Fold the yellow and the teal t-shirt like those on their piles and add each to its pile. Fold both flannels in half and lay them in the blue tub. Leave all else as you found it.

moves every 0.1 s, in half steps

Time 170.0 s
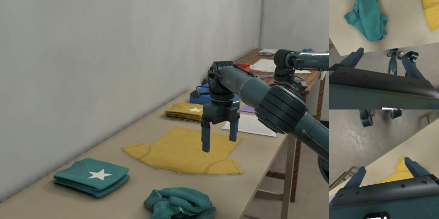C518 R599625595499600500426499433110e668581623 L536622527499600501574500567110e557572455

hold
B502499501
B507495505
B514490510
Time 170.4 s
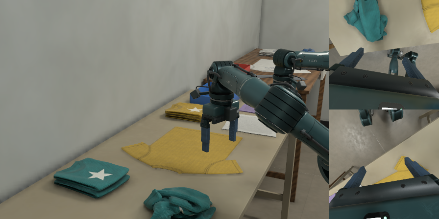C518 R598625596499600500426499432110e667581624 L536622528499600501574500568110e557572455

B521484515
B527480519
B533476524
B538473528
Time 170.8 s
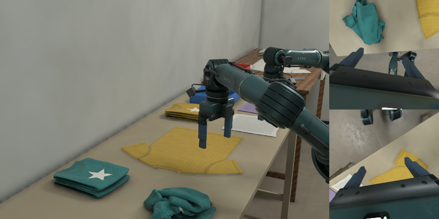C518 R591625607499600500431499428110e659581638 L533622535499600501569500572110e559572463

B542470530
B546468532
B549466534
B550464536
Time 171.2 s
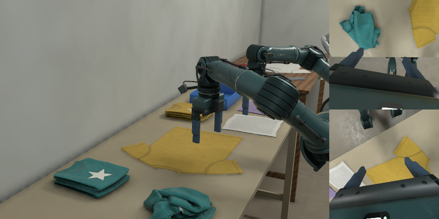C518 R578625624499600499438499421110e644581660 L528622547499600501562500579110e560572477

B551464537
B551464537
B550466535
B546468533
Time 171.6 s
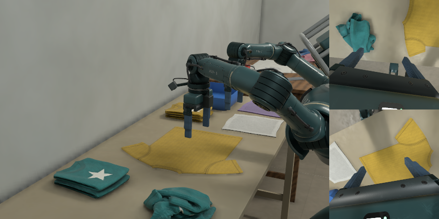C518 R563625640499600499447499415110e624581683 L521622558499600500553500585110e561572492

B543470531
B538472527
B534475524
B528480520
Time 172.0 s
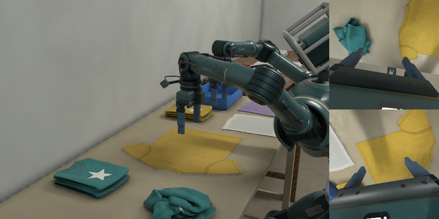C518 R550625651499600499454499411110e607581700 L516622566499600500546500589110e560572504

B522484516
B515489511
B508494506
hold
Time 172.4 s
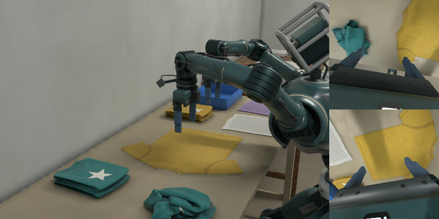C518 R546625655499600499456499410110e599581706 L513622569499600500543500590110e560572509

hold
hold
hold
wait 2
L501500496500498500500
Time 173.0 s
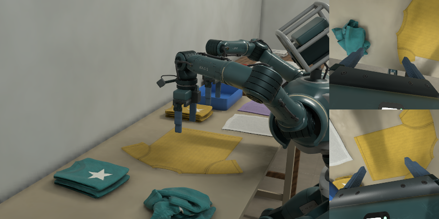C518 R546625654499600499456499410110e599581706 L513622568499600500543500590110e560572509

L501502491502496499500
L500504483502492499500
L502506476502488499500e512510481
L503506472504486501500e517514475
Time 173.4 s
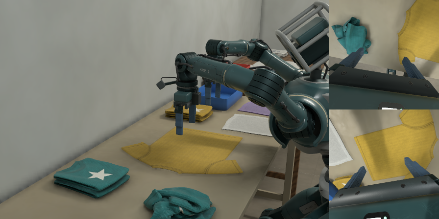C518 R546625654499600499456499410110e599581706 L514623565500600502538499592110e561574506

L504510469506484500500e519520470
L507514466508482497500e521526468
L512518466509480495500e520532466
L514524468511478494500e519542462
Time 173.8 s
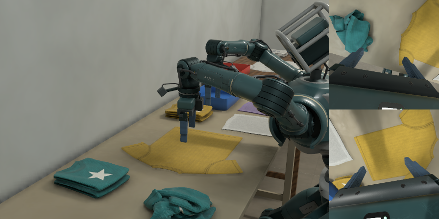C518 R546625654499600499456499410110e599582706 L515626558501600508525492596110e566579499

L516530471511478494500e515546465
L516534478512480492500e515552465
L519538487514482491500e512558468
L523542499513482489500
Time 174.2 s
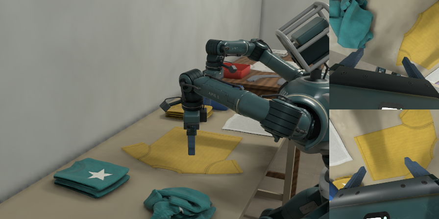C518 R546625654499600499456499410110e599581706 L519633553504598518510482598110e569591491

L525544512515486488500
L527544524514490487500e492578484
L528544537514494487500e483578493
L530540549513496487500e475574500
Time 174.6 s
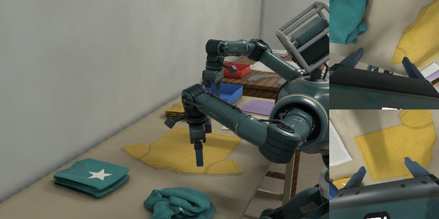C518 R546625654499600499456499410110e599581706 L525643558511595529500471596110e568607488

L532534561513502487500e470572512
L537528570511506490500e457568521
L539522576508510491500e453558529
L542516579504512494500e445544542
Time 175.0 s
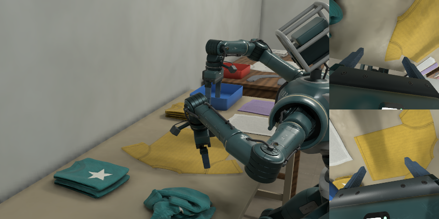C518 R546625654499600499456499410110e599581706 L532649573520591536500464593110e559621492

L546510577501516496500e442532547
L549506574499518498500e444522551
L549502570497518503500e444512553
L549502563494518506500e443502562
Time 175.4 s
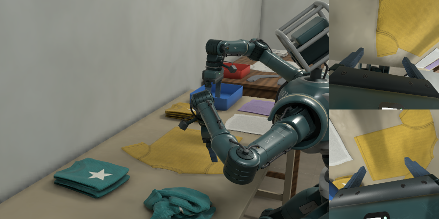C518 R546625654499600499456499410110e599581706 L542651589525591532512465593110e547626504

L548500553492518507500e447490562
L547500545491518510500e453478561
L541502534489518512500e459472554
L539502527488516515500e463468559
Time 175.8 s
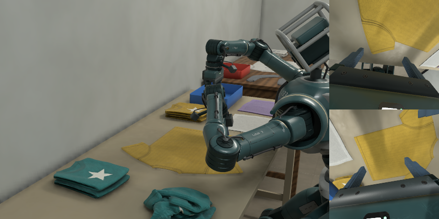C518 R546625654499600499456499410110e599581706 L552651599522595521527473593110e536622517

L534504520486514515500e468466553
L528504514486512515500e473460551
L524504509486510515500e480456545
L518504504488510515500e485462541
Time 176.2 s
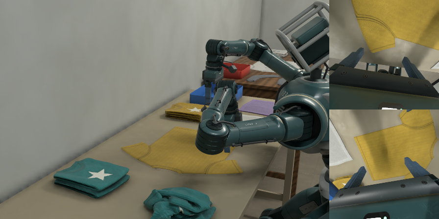C518 R546625654499600499456499410110e599581706 L559652603512599509537487592110e530614528

L513504502490508514500e490464531
L510504499492506513500e493472530
L508504497493504511500e496478525
L504502499494502508500e497478516
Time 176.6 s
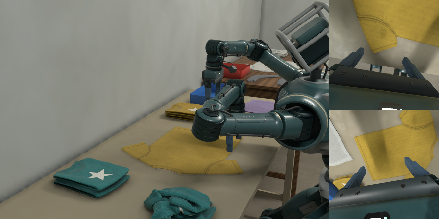C518 R546625654499600499456499410110e599581706 L561653603503600502542497590110e528608534

L502502499496502506500
hold
hold
R512506504500500500496 L501500497500496500496
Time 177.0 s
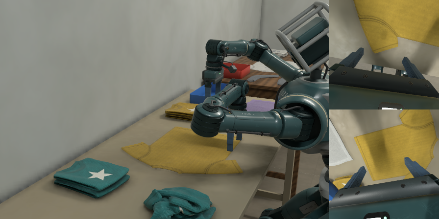C518 R546625654499600499456499410110e599581706 L561653603500600500543500590110e528606536

R525512511500500500490 L501500497500494500490
R534518518 L504500499500490500500
R539522521500500500493 L504502499500488500493
R546528524 L504504499500486500500
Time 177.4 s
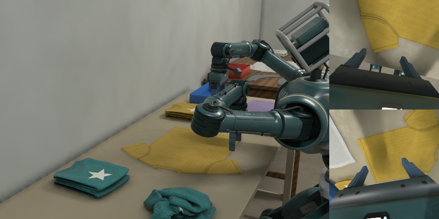C518 R553629658499600499457499410093e604583712 L562653602500600500537500593093e528606536

R551532525500500500490 L503506497500484500490
R553536524 L503508497500482500500
R553540524499500498489 L503512497500482500489
R549546525 L504514499500480500500
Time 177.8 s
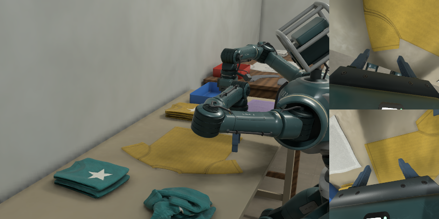C518 R564636663499600499457499410074e612587721 L563655602500600500525500597074e528606535

R546550524501500497489e536520530 L506516498500480500489
R543552521e535518528 L506518498500480500500
R537552517500500500489 L503520497500478500489
R532554514 L501522497500478500500
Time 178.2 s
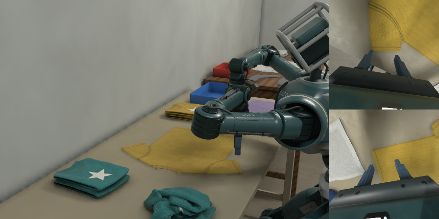C518 R573648667500600500457500410054e619592727 L564659601500600500509500600054e528608535

R525556512500500500490 L502524499500480500490
R518554509 L502524499500480500500
R513554506500500500495 L502524499500480500495
R508552504 L500524500502486499500
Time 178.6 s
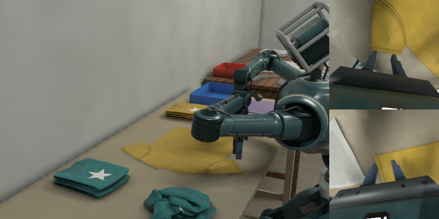C518 R577660670499600500457500410040e621599730 L564664601500600500494500600040e527610536

R503548501 L500526500502492499500
R500544500e490514497 L500528500500494500500
R500540500 L500530500
R500534500 L500526500
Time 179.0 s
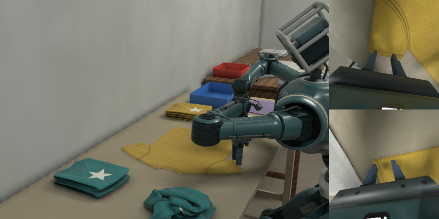C518 R577670670500600500456500410040e620602730 L564670601500600500489500599040e527614535

R502526499 L500522500
R499514498 Le500500500
L500504500
R500500500
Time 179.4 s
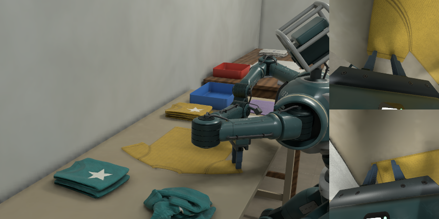C518 R577673670500600500457500410040e619604730 L564673601500600500489500599040e527615535

hold
hold
R500502500 L500502500
R500504500 L500504500
R500506500 L500504500
